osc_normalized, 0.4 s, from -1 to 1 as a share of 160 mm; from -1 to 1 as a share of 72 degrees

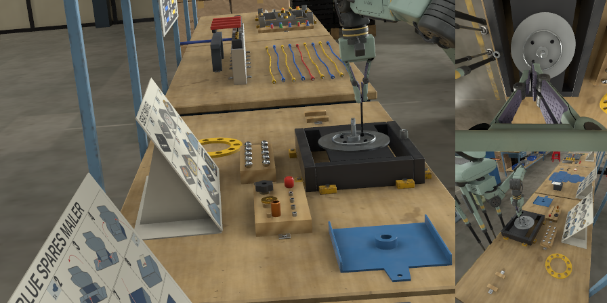R 514 -58 180, -5 2 -100, 100 -6 -6, 3. Base. Camera 797 1758 614, 4 -96 -29, -100 -1 -9

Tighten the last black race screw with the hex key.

[0.000, -0.001, -0.035, 0.000, -0.002, 0.003, 1.00, 0.000, 0.000, 0.000]
